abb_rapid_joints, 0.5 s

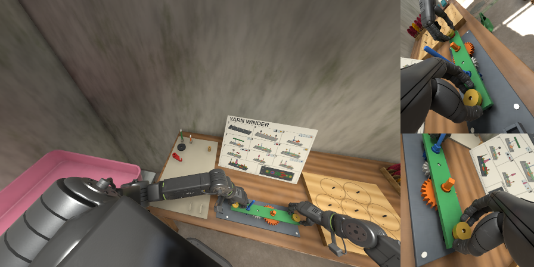R joints 37 63 -70 100 86 -34 -38, 436 -239 63, 0 0 -100, 49 87 0, 29, tips 13 18 105, 20 60 105, 5 60 105, -8 34 55, -18 33 50. L joints 14 25 -51 112 -145 63 166, 362 -8 62, 0 0 -100, -38 93 0, 30, tips 13 -17 105, 20 -60 105, 5 -60 105, -8 -34 55, -18 -33 50. Torso joints 809. Base. Camera 123 39 700, 61 34 -72, 49 -87 0
T_ROB_R: MoveAbsJ [37.2,63.5,-69.8,100.3,85.5,-34.4,-38.1], vmax, fine, tool0;
T_ROB_R: g_MoveTo 29.4;
T_ROB_R: Set_thumb [12.6,17.8,104.6];
T_ROB_R: Set_index [20.3,59.8,105.2];
T_ROB_R: Set_middle [5.5,59.8,105.2];
T_ROB_R: Set_ring [-8.0,33.5,55.0];
T_ROB_R: Set_little [-17.6,33.3,50.3];
T_ROB_L: MoveAbsJ [14.3,25.2,-51.2,111.7,-144.6,63.3,166.4], vmax, fine, tool0;
T_ROB_L: g_MoveTo 30.1;
T_ROB_L: Set_thumb [13.4,-17.0,104.6];
T_ROB_L: Set_index [20.0,-59.7,105.0];
T_ROB_L: Set_middle [4.7,-59.7,104.9];
T_ROB_L: Set_ring [-8.3,-34.0,55.4];
T_ROB_L: Set_little [-17.6,-33.3,50.1];
Set_torso [808.7];
Set_base [0.0,0.0,0.0];

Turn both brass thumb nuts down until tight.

T_ROB_R: MoveAbsJ [37.2,63.4,-69.8,100.3,85.6,-34.4,-38.2], vmax, fine, tool0;
T_ROB_R: g_MoveTo 14.4;
T_ROB_R: Set_thumb [11.6,22.7,103.6];
T_ROB_R: Set_index [20.3,59.9,105.2];
T_ROB_R: Set_middle [5.4,59.8,105.1];
T_ROB_R: Set_ring [-7.8,33.5,54.5];
T_ROB_R: Set_little [-17.4,33.3,50.5];
T_ROB_L: MoveAbsJ [13.0,24.6,-50.0,112.1,-145.1,63.9,165.3], vmax, fine, tool0;
T_ROB_L: g_MoveTo 14.0;
T_ROB_L: Set_thumb [15.4,-23.9,103.6];
T_ROB_L: Set_index [20.0,-59.8,104.9];
T_ROB_L: Set_middle [4.7,-59.8,104.8];
T_ROB_L: Set_ring [-8.3,-34.0,55.3];
T_ROB_L: Set_little [-17.4,-33.3,50.2];
Set_base [0.1,0.1,0.0];
